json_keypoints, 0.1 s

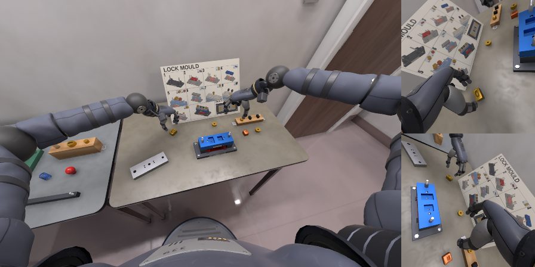R 581 -199 143, -1 0 -100, 56 83 -1, 67, tips 15 6 124, 24 88 125, 7 88 125, -10 40 66, -21 39 60. L 595 111 72, 0 0 -100, -76 65 -1, 48, tips 15 -15 124, 24 -78 126, 6 -79 125, -10 -40 66, -22 -39 59. Camera 126 -6 565, 63 -5 -77, -7 -100 0
{"right": {"points": [581.5, -199.1, 262.5, 556.5, -235.4, 142.8, 604.7, -163.2, 142.3], "thumb": [14.7, 6.0, 124.4], "index": [23.9, 87.6, 125.3], "middle": [6.9, 88.0, 125.1], "ring": [-9.7, 40.3, 65.7], "little": [-21.4, 38.9, 59.6]}, "left": {"points": [595.0, 111.4, 192.1, 569.7, 133.0, 71.9, 621.2, 88.8, 72.3], "thumb": [15.1, -15.3, 124.1], "index": [24.0, -78.0, 125.6], "middle": [6.4, -78.6, 125.1], "ring": [-9.8, -40.0, 66.0], "little": [-21.6, -39.3, 59.5]}}

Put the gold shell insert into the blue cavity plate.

{"right": {"points": [592.7, -210.8, 263.1, 558.5, -238.3, 143.3, 625.5, -183.4, 142.9], "thumb": [14.6, 6.2, 124.4], "middle": [6.9, 87.8, 125.1], "ring": [-9.8, 40.3, 65.8], "little": [-20.8, 39.4, 59.7]}, "left": {"points": [595.0, 111.6, 192.2, 569.7, 133.2, 72.0, 621.3, 88.9, 72.4], "thumb": [15.2, -15.3, 124.1], "index": [24.0, -78.4, 125.6], "middle": [6.3, -78.7, 125.1], "ring": [-9.8, -40.0, 66.2], "little": [-21.0, -39.5, 58.6]}}
